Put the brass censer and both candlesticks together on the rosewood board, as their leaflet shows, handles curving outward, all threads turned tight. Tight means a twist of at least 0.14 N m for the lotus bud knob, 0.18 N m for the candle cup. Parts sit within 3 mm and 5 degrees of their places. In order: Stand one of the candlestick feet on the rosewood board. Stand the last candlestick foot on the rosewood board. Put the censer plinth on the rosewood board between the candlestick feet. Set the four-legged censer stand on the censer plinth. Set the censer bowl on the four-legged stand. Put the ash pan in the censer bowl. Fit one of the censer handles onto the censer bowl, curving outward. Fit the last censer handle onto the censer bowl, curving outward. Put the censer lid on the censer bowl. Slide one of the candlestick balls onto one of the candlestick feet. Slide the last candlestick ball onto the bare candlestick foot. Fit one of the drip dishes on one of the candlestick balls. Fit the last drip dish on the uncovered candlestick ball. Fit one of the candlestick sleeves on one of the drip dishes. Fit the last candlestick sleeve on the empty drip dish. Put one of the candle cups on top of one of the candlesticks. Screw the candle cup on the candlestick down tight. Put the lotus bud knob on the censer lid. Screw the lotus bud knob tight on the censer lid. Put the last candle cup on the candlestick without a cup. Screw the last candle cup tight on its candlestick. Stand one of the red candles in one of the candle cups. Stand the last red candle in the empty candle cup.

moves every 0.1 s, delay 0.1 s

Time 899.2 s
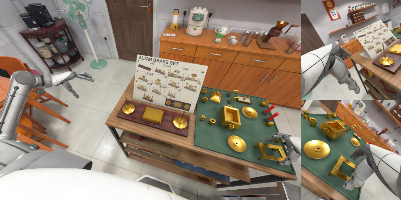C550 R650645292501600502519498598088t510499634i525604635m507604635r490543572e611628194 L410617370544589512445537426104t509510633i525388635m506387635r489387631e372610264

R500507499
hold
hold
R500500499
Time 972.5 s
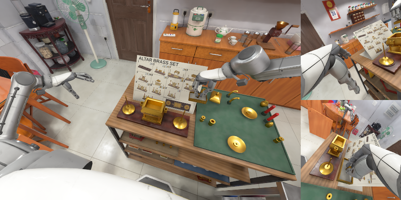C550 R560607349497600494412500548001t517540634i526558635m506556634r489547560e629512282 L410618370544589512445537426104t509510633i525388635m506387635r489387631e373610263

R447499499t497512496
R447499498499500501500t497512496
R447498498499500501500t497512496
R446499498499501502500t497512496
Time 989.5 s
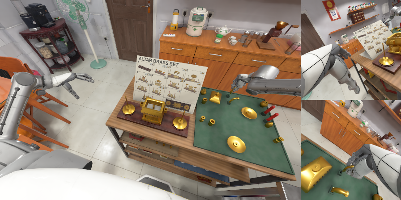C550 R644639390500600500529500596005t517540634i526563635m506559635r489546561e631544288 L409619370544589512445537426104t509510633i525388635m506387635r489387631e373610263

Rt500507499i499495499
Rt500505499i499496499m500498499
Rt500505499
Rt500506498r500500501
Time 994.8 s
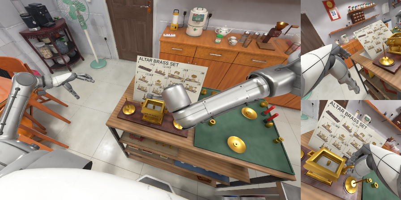C550 R526620341495600505534497594005t517539634i526562635m507558636r489546562e604543308 L410619370544589512445537426104t509510633i525388635m506387635r489387631e373610263

hold
R501501499 Le498504503
R501504499
R500505499
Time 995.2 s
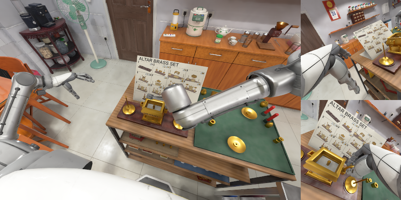C550 R526620341495600505534497594005t517539634i526562635m507558636r489546562e604543308 L410618370544589512445538426104t509510633i525388635m506387635r489387631e373610263

R500504499
R501505498
R502504498
R502502498
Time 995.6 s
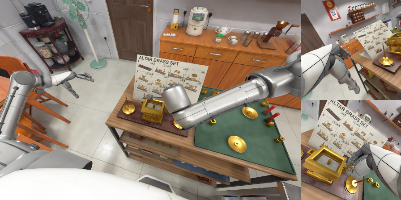C550 R526621341495600505534497594005t517539634i526562635m507558636r489546562e604544308 L410617370544589512445538426104t509510633i525388635m506387635r489387631e373610264

R502501498
hold
hold
Rt501508497i499494498
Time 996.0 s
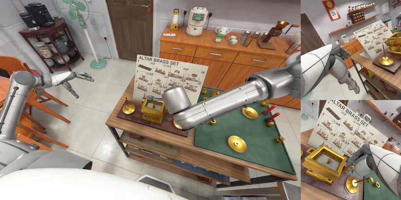C550 R526622341495600505534497594005t517539634i526562635m507558635r489546562e605545308 L410617370544589512445538426104t509510633i525388635m506387635r489387631e373610264

Rt501509497r500500499
Rt501509497i498493498m500497499
Rt501509498
Rt501507498i499495498m500498499
Rt500502499i500498499m500499499
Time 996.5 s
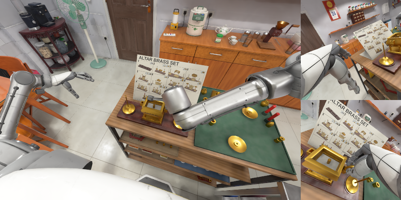C550 R526622341495600505534497594004t517540634i526562635m507558636r489546561e605545308 L410617370544589512445538426104t509510633i525388635m506387635r489387631e373610264

Rt500500499i501500500m500501500
Rt500499500i500501500
Ri500501500m500501500
Rt500499500i499501500m500502500
Rt500497500i500503500m500504500
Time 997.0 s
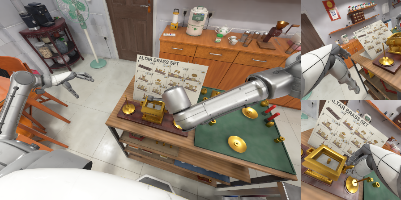C550 R526622341495600505534497594008t516538634i527564635m507559635r489546561e605545308 L410617370544589512445537426104t509510633i525388635m506387635r489387631e373610264

Rt499493500i500507500m500509500r500499503
Rt499493500i500507500m500510500r500499506
Rt499496500i499504500r500499506
Ri499500500r500499506
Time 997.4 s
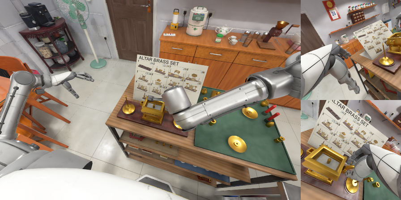C550 R526622341495600505534497594022t515531634i526571635m507569635r489545565e605545308 L410617370544589512445537426104t509510633i525388635m506387635r489387631e373610264

Rr500499505
hold
R501493499
R501486499
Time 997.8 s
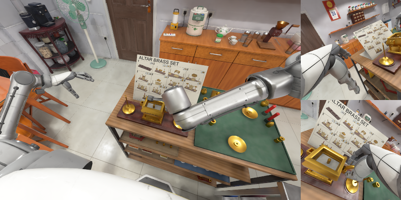C550 R526622341495600505534497594023t515531634i525570635m507571635r489544571e605545308 L410617370544589512445537426104t509510633i525388635m506387635r489387631e373610264

R500480498
R500476498e501482499
R501479499e499481499
R501485499
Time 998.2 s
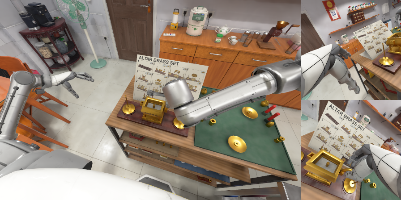C550 R526613341495600505534497594023t515531634i525570635m507571635r489544571e605540308 L410617370544589512445538426104t509510633i525388635m506387635r489387631e373610264

R500491499
R501495499
R501497499
hold
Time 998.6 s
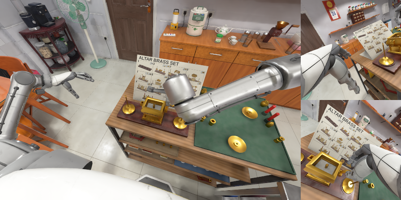C550 R526611341495600505534497594023t515531634i525570635m507571635r489544571e606536307 L410618370544589512445537426104t509510633i525388635m506387635r489387631e373610264

hold
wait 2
R506491500t499497500i500503500m500503500
R515485502
R531488507i500503500
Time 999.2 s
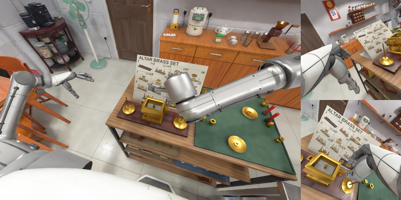C550 R528608341495600505534497594026t515530634i525572635m507572635r489544571e606535307 L410618370544589512445538426104t509510633i525388635m506387635r489387631e373610263

R545496511499500499500
R553499514e540494471
R555499515e537494469
R554499515e535495468
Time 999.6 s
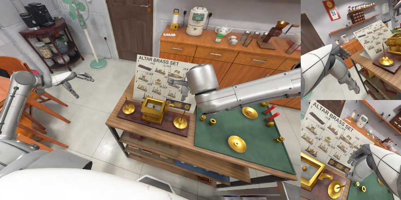C550 R546606347496600504534498594030t515528634i525574635m507574636r489544571e620531297 L410617370544589512445538426104t509510633i525388635m506387635r489387631e373609264

R554499514500500499500
R554500514
R554499514500500499500
R555499514e522495471
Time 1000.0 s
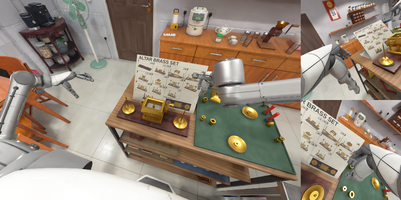C550 R569606353497600503534498594030t515528634i525574635m507574636r489544571e634530283 L410617370544589512445538426104t509510633i525388635m506387635r489387631e373610264

R555499514499500499500
R554499514
R554500514
R555499515e510497482
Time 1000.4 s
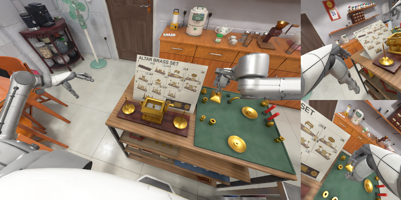C550 R592607360498600501533500594030t515528634i525574635m507574636r489544571e642528272 L410617370544589512445538426104t509510633i525388635m506387635r489387631e373610264

R555499514500500499500
R554499514
R553500514500500499500
R554502514500500499500
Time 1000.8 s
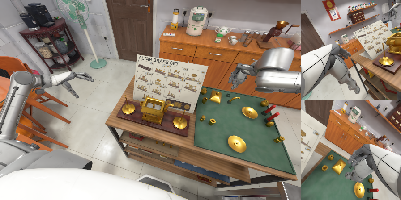C550 R615607367498600501533500594030t515528634i525574635m507574636r489544571e645527266 L409617370544589512445538426104t509510633i525388635m506387635r489387631e372610264

R552507513e500503501
R542516511500500499500
R531524509
R520533505
